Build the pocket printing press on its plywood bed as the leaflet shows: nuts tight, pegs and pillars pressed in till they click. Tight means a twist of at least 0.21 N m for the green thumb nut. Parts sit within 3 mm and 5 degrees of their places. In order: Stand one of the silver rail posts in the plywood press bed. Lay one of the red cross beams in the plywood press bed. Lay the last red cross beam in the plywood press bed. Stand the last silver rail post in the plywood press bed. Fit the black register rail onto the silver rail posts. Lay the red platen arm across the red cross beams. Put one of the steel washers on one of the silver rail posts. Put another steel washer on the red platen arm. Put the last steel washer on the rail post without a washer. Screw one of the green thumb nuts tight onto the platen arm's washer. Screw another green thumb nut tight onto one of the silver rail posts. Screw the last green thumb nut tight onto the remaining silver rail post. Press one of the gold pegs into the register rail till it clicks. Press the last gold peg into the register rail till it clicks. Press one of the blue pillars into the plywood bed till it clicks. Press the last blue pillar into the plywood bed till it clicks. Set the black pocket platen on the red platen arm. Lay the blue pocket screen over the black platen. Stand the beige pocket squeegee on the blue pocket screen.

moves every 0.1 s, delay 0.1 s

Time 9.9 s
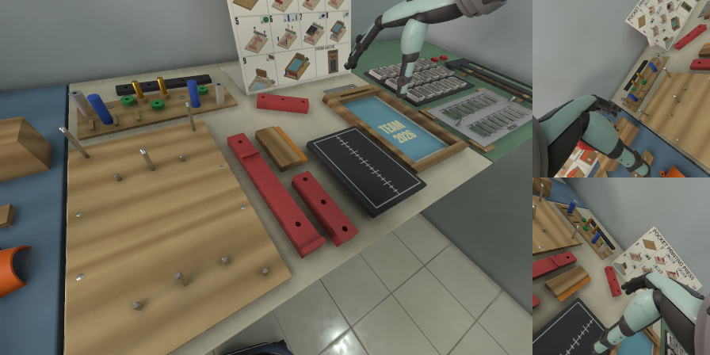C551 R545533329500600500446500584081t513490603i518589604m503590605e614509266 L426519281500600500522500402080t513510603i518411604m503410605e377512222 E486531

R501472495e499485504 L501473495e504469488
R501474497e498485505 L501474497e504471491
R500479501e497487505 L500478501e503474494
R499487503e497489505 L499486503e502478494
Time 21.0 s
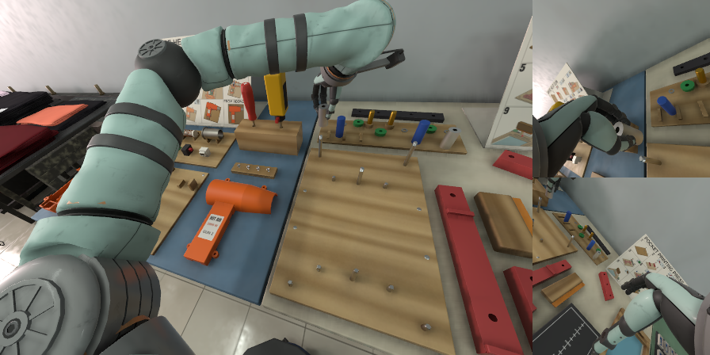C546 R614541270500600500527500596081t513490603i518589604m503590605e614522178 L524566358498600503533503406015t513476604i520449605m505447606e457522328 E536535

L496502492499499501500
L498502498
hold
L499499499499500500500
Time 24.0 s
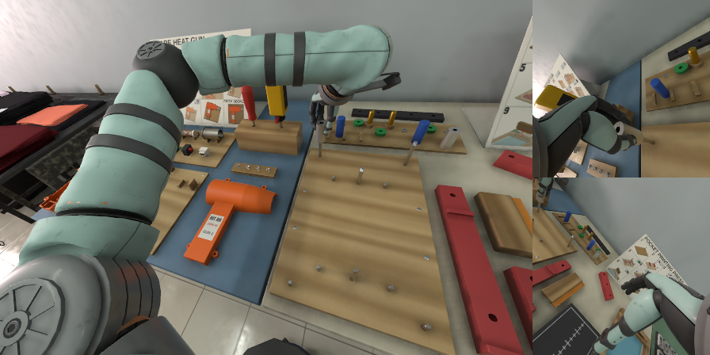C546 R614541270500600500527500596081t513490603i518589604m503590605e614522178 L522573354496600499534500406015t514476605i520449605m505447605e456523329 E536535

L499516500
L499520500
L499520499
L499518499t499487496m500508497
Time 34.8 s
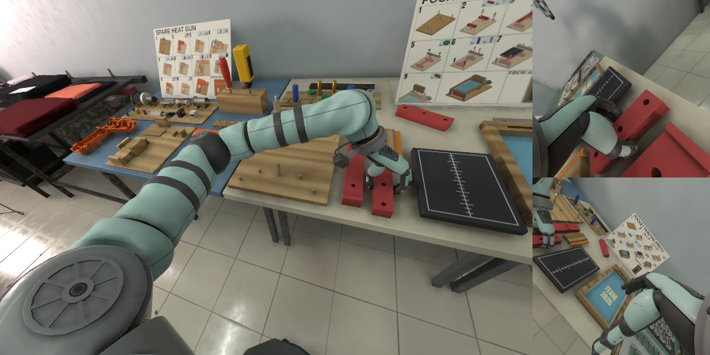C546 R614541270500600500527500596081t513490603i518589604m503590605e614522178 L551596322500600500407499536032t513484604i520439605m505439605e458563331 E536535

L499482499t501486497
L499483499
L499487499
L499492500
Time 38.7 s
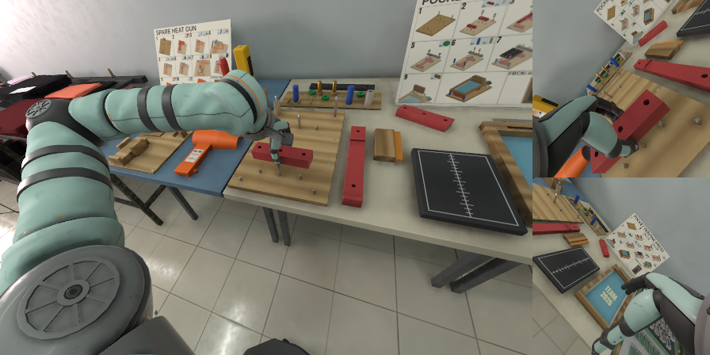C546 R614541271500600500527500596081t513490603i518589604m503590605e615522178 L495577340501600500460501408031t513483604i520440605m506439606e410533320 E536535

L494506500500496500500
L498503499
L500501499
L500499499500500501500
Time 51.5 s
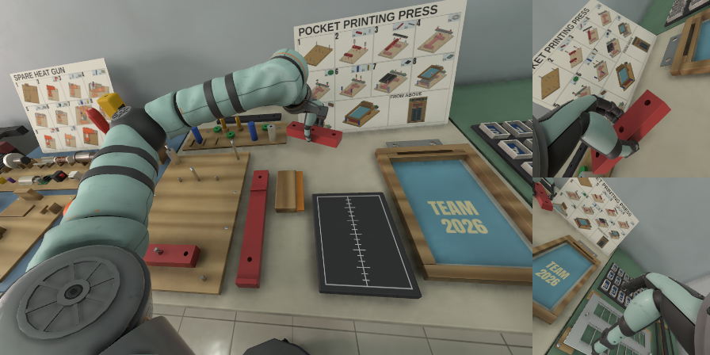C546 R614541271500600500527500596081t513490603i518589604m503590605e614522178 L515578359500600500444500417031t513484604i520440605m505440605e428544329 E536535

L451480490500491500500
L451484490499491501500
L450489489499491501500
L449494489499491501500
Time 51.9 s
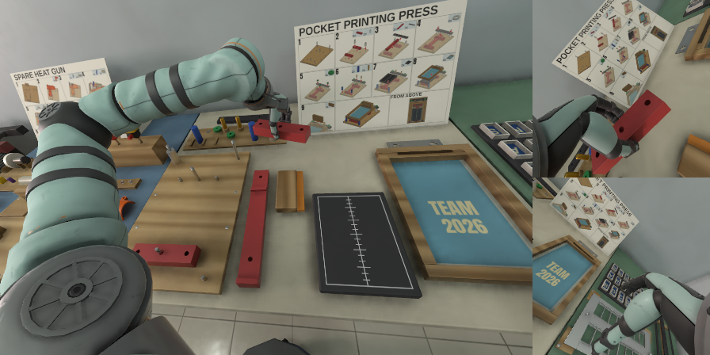C546 R614541271500600500527500596081t513490603i518589604m503590605e615522178 L494570355501600501456501410031t513484604i520440605m505440605e410534320 E536535

L448496489499490501500
L447497489500490501500
L447498488500491501500
L448498488500491500500e479476450
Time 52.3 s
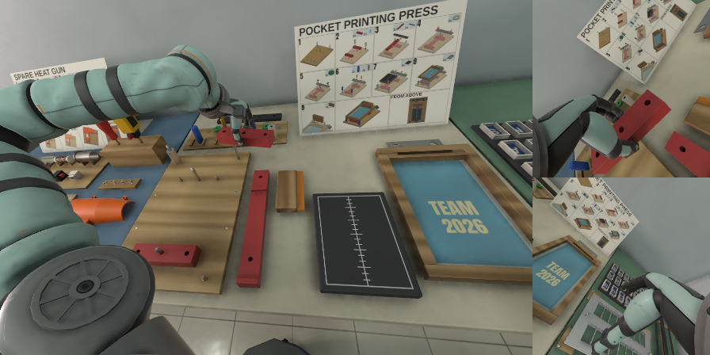C546 R614541271500600500527500596081t513490603i518589604m503590605e615522178 L475569352500600501467501406031t513484604i520440605m505440605e394522302 E536535

L448498489499490500500e483481452
L449499490499490501500e488485454
L451501490500491501500e492489458
L457505490500492501500
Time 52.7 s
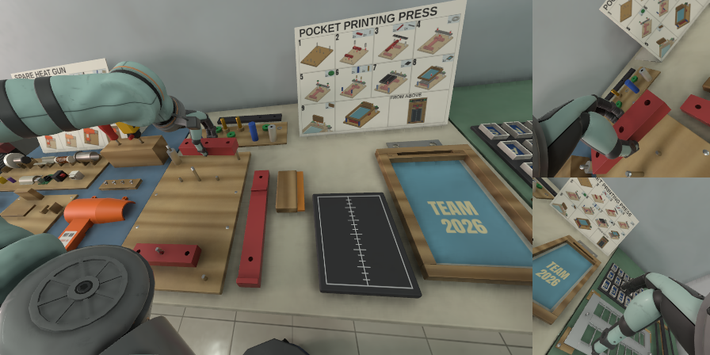C546 R614541271500600500527500596081t513490603i518589604m503590605e615522179 L450570347500600501483501402031t513484604i520440605m505440605e386513280 E536535

L471511493500495501500
L486517496500497500500
L495513499
L499505499
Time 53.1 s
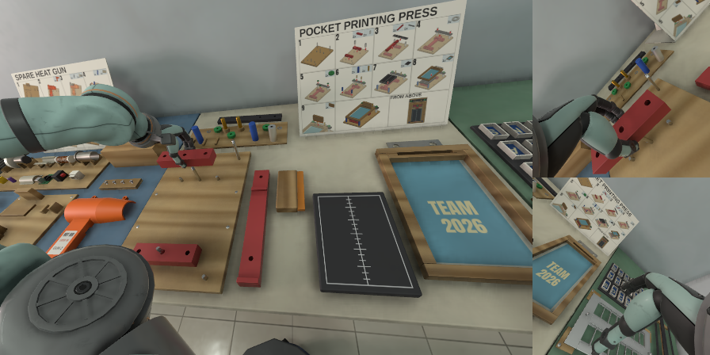C546 R614541271500600500527500596081t513490603i518589604m503590605e615522179 L437575344500600501491501400031t513484604i520440605m505440605e384511269 E536535

L500500499
hold
hold
hold
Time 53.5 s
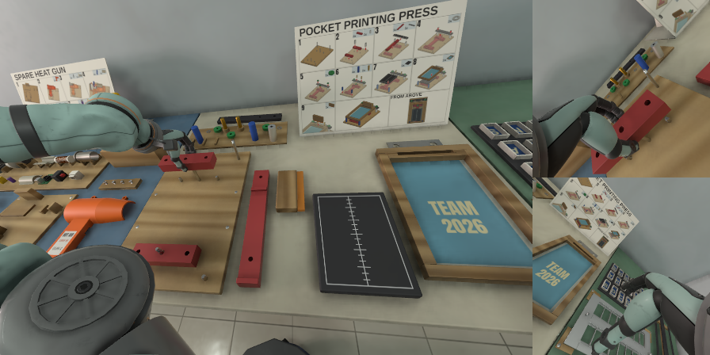C546 R614541271500600500527500596081t513490603i518589604m503590605e615522179 L436577344500600501491501400031t513484604i520440605m505440605e384511269 E536535

L500498499
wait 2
L500500499499500501500
L501502500
L501502500
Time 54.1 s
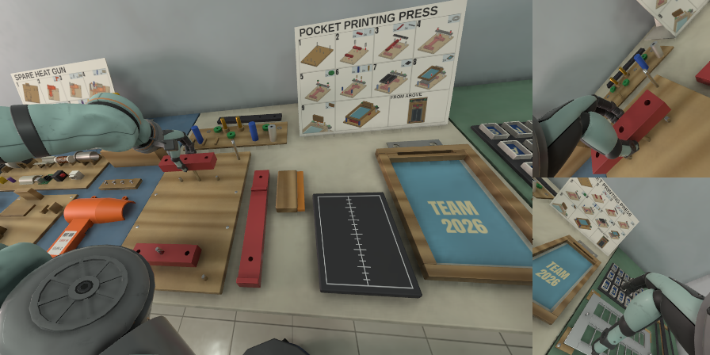C546 R614541271500600500527500596081t513490603i518589604m503590605e615522179 L436578344500600501491501400031t513484604i520440605m505440605e385511270 E536535

L500502500
L500502499
L500502498
L500502498500501500500
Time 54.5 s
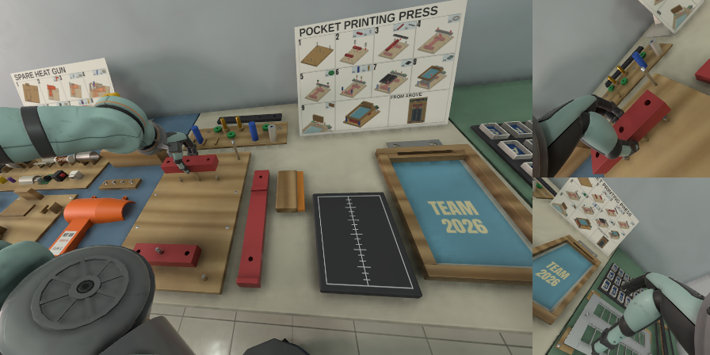C546 R614541271500600500527500596081t513490603i518589604m503590605e615522179 L437580345499600500491500400031t513484604i520440605m505440605e385511272 E536535

L500503499
L499503499
L499502499
L500500499
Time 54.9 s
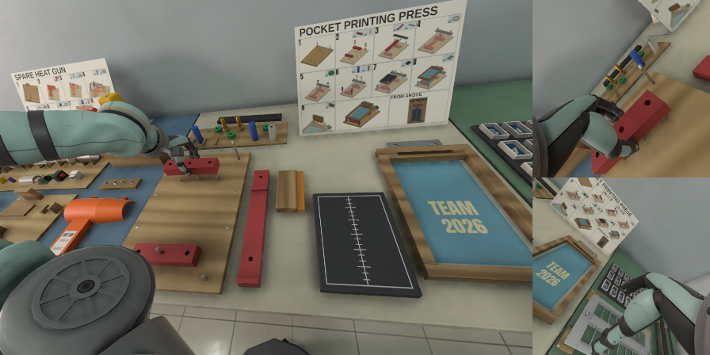C546 R614541271500600500527500596081t513490603i518589604m503590605e615522179 L437582345499600500490500400031t513484604i520440605m505440605e385511272 E536535

hold
hold
L499504499500499500500
L499509499
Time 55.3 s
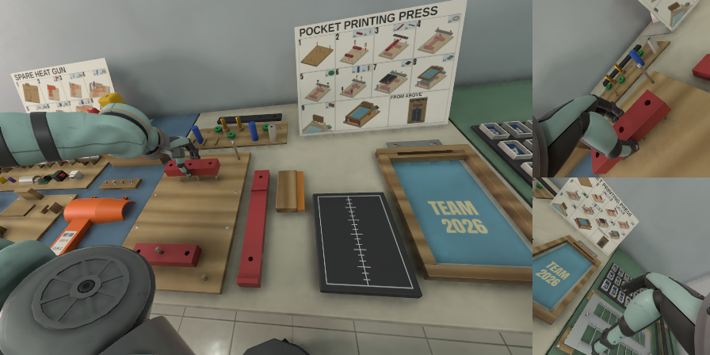C546 R614541271500600500527500596081t513490603i518589604m503590605e615522179 L437583345499600500490500400031t513484604i520440605m505440605e385511273 E536535

L500511499
L500510499
L499507498
L499504498
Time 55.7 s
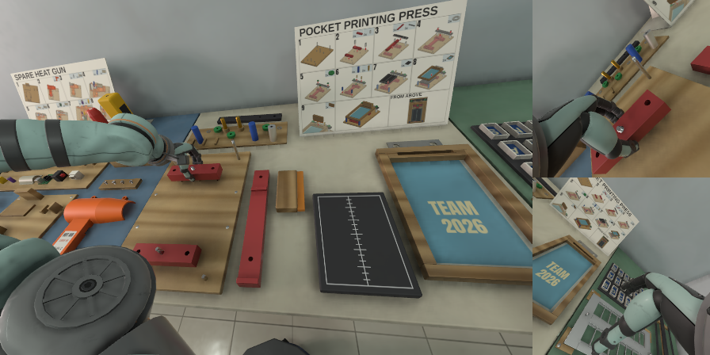C546 R614541271500600500527500596081t513490603i518589604m503590605e615522179 L437588345499600499491499400031t513484604i520440605m505440605e385512276 E536535

L500504499
L500505499
L500505499e499506506
L500504499
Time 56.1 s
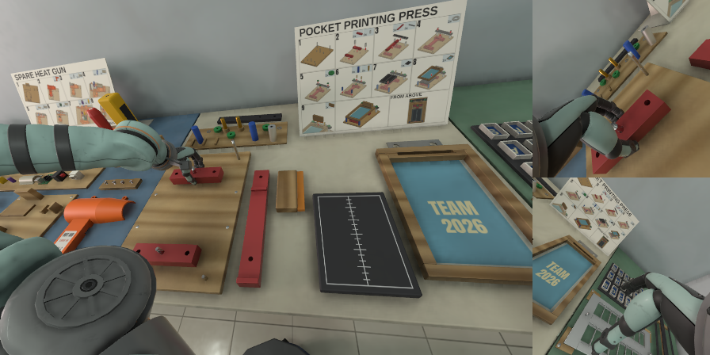C546 R614541271500600500527500596081t513490603i518589604m503590605e615522179 L437591345499600500491499400031t513484604i520440605m505440605e385512277 E536535

hold
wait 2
L499499499t501489498i499506499m500505499
Lt500496500i500502500m500502500
Lt500501500i500499500m500499500
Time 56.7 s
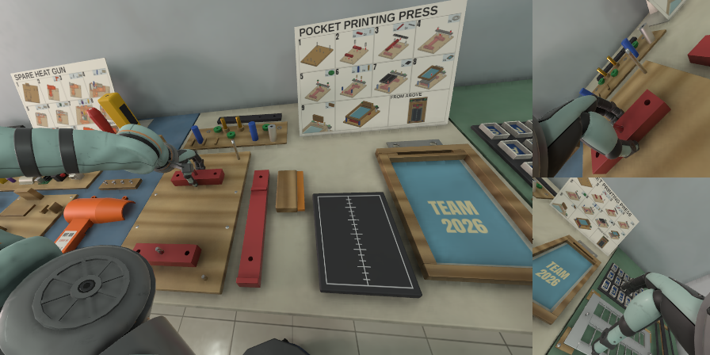C546 R614541271500600500527500596081t513490603i518589604m503590605e615522179 L437592345499600500491500400032t513484605i520440605m505439606e385514278 E536535

Lt500501500i500499500m500499500
Lt500502500i500498500m500498500
Lt500502500i500498500m500498500
Lt500505500i500494500m500494500
Li500494500m500494500
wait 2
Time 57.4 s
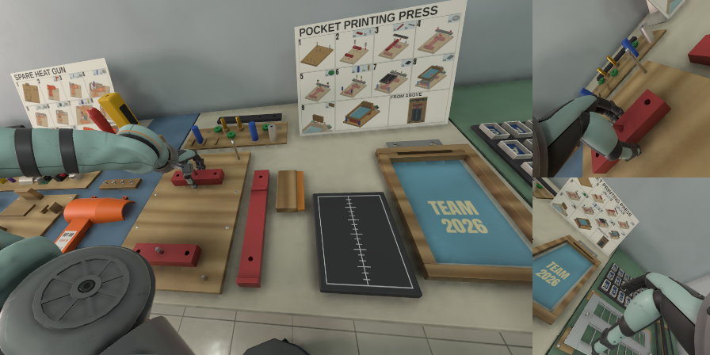C546 R614541271500600500527500596081t513490603i518589604m503590605e615522179 L437592345499600500491499400043t513489605i520433605m505433606e385514278 E536535

hold
hold
L500497499
L500487499
L500476499
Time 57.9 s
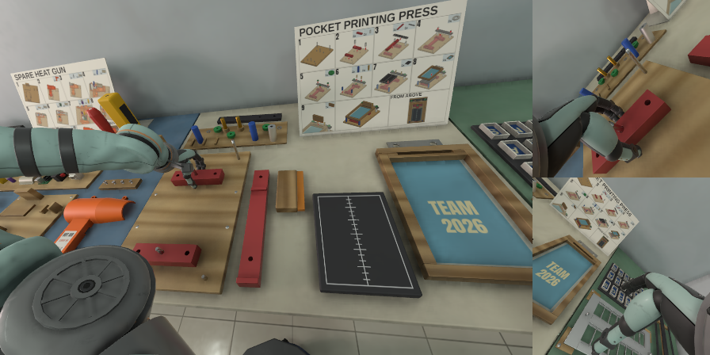C546 R614541271500600500527500596081t513490603i518589604m503590605e615522179 L437592345499600499491499400046t513491605i520432605m505431606e385513278 E536535

L501468499
L503465501500499500500t500496500i500503500m500503500
L513468509500496500500t500494500i500505500m500506500
L525473518500493500500t500494500i500505500e506507533
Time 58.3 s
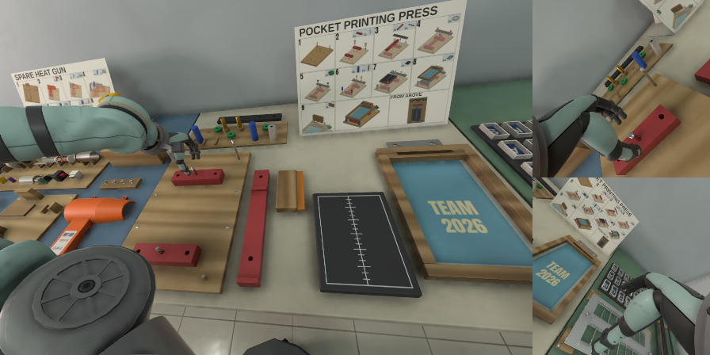C546 R614541271500600500527500596081t513490603i518589604m503590605e615522179 L438578346499600500493500400043t513489605i520433605m505433606e385511273 E536535

L534481525500491499500i499502500m500502500e511516551
L539488529500489499500t500492499i499504500m500503499
L542493530501488500500t500499500i500501500m500502500
L542496529501488500500i500501500m500501500
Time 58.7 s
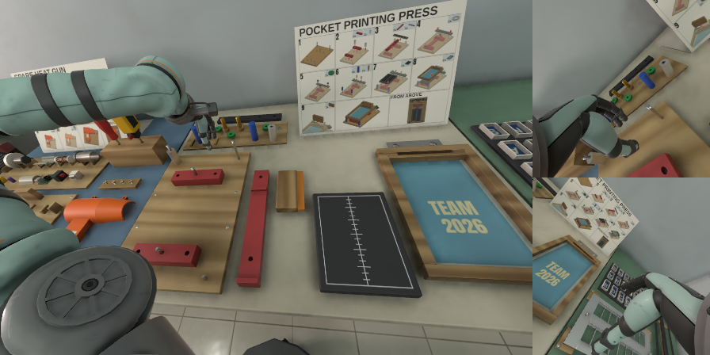C546 R614541271500600500527500596081t513490603i518589604m503590605e615522179 L454571357499600498508498400031t513482604i520438606m505438605e390516292 E536535

L542498529502488500500
L542499529502488500500
L543499530502488500500e553528544
L543500529501489500500
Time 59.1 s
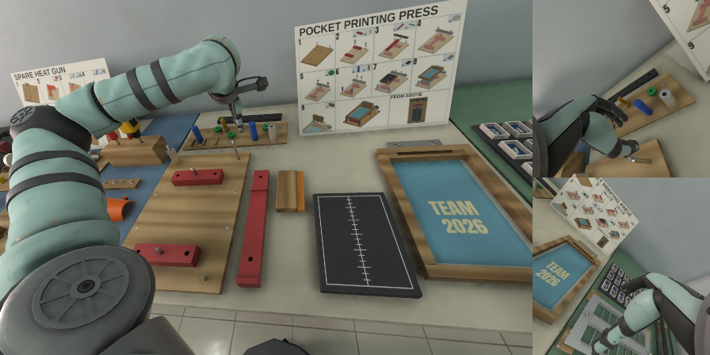C546 R614541271500600500527500596081t513490603i518589604m503590605e615522178 L472571370500600498526499403033t513484605i520438606m505438605e406533317 E536535

L540504527502489500500
L535511524502490500500
L522517515502494500500
L509521506
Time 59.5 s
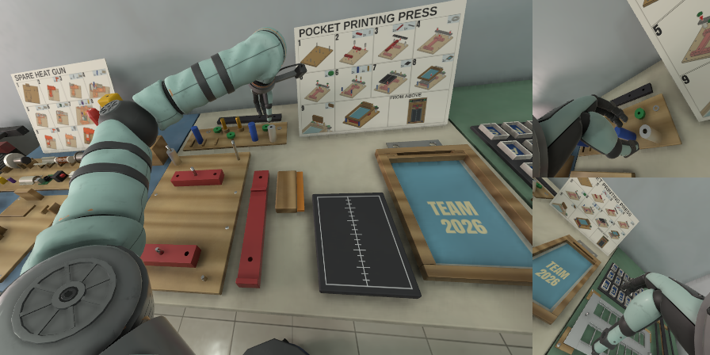C546 R614542271500600500527500596081t513490603i518589604m503590605e614522178 L489575382500600498541498409033t513484605i520438606m505438605e428541329 E536535

L501515501502499500500
L499507499
L499502499
hold
